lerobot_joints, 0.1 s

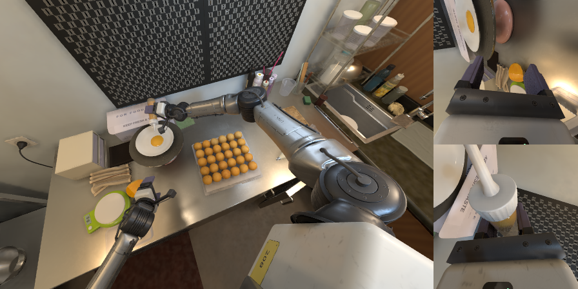R joints 69 38 -92 65 -75 -9 -136, 763 -242 1094, 88 43 -22, 1 43 90, 36. L joints 47 30 -79 109 19 -51 137, 502 4 1015, 58 -50 -65, -50 41 -76, 77. Torso joints 509. Base. Head -52 61. Camera 200 -52 1640, 30 -39 -87, -79 -61 0
{"right_j1.pos": 68.5, "right_j2.pos": 37.9, "right_j3.pos": -91.7, "right_j4.pos": 65.5, "right_j5.pos": -75.2, "right_j6.pos": -8.6, "right_j7.pos": -136.0, "right_grip.pos": 38, "left_j1.pos": 47.4, "left_j2.pos": 30.3, "left_j3.pos": -78.6, "left_j4.pos": 109.2, "left_j5.pos": 18.6, "left_j6.pos": -51.5, "left_j7.pos": 136.6, "left_grip.pos": 81, "t1.pos": 508.7, "forward.pos": 0.0, "left.pos": 0.0, "turn_left.pos": 0.0, "pan.pos": -52.1, "tilt.pos": 60.6}

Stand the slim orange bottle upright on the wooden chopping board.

{"right_j1.pos": 71.5, "right_j2.pos": 41.8, "right_j3.pos": -96.4, "right_j4.pos": 71.3, "right_j5.pos": -58.7, "right_j6.pos": -11.4, "right_j7.pos": -140.1, "right_grip.pos": 36, "left_j1.pos": 48.0, "left_j2.pos": 31.1, "left_j3.pos": -78.7, "left_j4.pos": 111.0, "left_j5.pos": 20.5, "left_j6.pos": -54.0, "left_j7.pos": 136.4, "left_grip.pos": 100, "t1.pos": 508.8, "forward.pos": 0.0, "left.pos": 0.1, "turn_left.pos": 0.0, "pan.pos": -52.0, "tilt.pos": 60.6}
